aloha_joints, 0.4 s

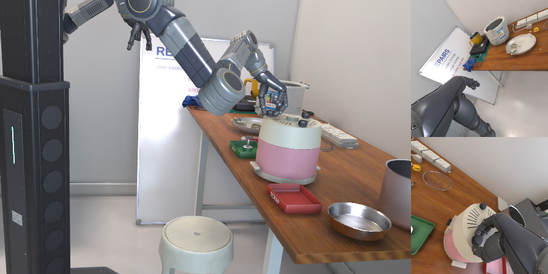R joints 76 48 -77 104 16 -95 63, 456 -420 209, -1 0 -100, 58 -82 -1, 19, tips 15 30 124, 23 65 125, 6 64 125, -10 40 61, -21 39 55. L joints 48 66 -59 108 47 -97 37, 513 218 348, 0 0 -100, -100 0 0, 96, tips 15 12 123, 23 -106 124, 6 -106 125, -10 -40 66, -21 -39 60. Torso joints 638. Base. Camera -701 -907 460, 81 51 -28, 55 -83 9
[0.841, 1.158, -1.022, 1.880, 0.814, -1.700, 0.650, 1.00, 0.015, 0.012, 0.123, 0.023, -0.106, 0.124, 0.006, -0.106, 0.125, -0.010, -0.040, 0.066, -0.021, -0.039, 0.060, 1.326, 0.844, -1.336, 1.822, 0.277, -1.660, 1.102, 0.20, 0.015, 0.030, 0.124, 0.023, 0.065, 0.125, 0.006, 0.064, 0.125, -0.010, 0.040, 0.061, -0.021, 0.039, 0.055, 0.638, 0.000, 0.000, 0.000]

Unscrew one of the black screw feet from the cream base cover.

[0.840, 1.159, -1.021, 1.877, 0.815, -1.699, 0.649, 1.00, 0.015, 0.012, 0.123, 0.023, -0.106, 0.124, 0.006, -0.106, 0.125, -0.010, -0.041, 0.066, -0.021, -0.039, 0.060, 1.604, 0.960, -1.407, 1.771, 0.898, -1.182, 0.141, 0.03, 0.016, 0.049, 0.118, 0.022, 0.055, 0.122, 0.006, 0.057, 0.123, -0.010, 0.041, 0.057, -0.021, 0.040, 0.052, 0.638, 0.000, 0.000, 0.000]
